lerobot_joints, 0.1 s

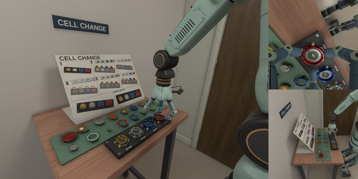R joints 8 -6 133 2 42 -129, 293 -39 891, 1 0 -100, -50 87 0, 52, tips 0 -33 135, 30 17 135, -30 17 135. Torso joints 155. Base. Camera 27 396 1179, 67 -67 -31, -70 -71 3
{"j1.pos": 7.5, "j2.pos": -6.5, "j3.pos": 132.6, "j4.pos": 2.3, "j5.pos": 42.3, "j6.pos": -129.1, "grip.pos": 37, "thumb_x.pos": 0.0, "thumb_y.pos": -33.3, "thumb_z.pos": 134.8, "index_x.pos": 30.1, "index_y.pos": 17.1, "index_z.pos": 135.3, "middle_x.pos": -30.0, "middle_y.pos": 17.4, "middle_z.pos": 135.4, "t1.pos": 154.6, "forward.pos": 0.0, "left.pos": 0.0, "turn_left.pos": 0.0}

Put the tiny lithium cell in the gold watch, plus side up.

{"j1.pos": 7.5, "j2.pos": -6.7, "j3.pos": 132.4, "j4.pos": 2.3, "j5.pos": 42.6, "j6.pos": -128.1, "grip.pos": 26, "thumb_x.pos": 0.0, "thumb_y.pos": -22.3, "thumb_z.pos": 132.8, "index_x.pos": 19.1, "index_y.pos": 11.1, "index_z.pos": 132.3, "middle_x.pos": -20.0, "middle_y.pos": 11.4, "middle_z.pos": 132.4, "t1.pos": 154.7, "forward.pos": -0.2, "left.pos": -0.1, "turn_left.pos": 0.0}
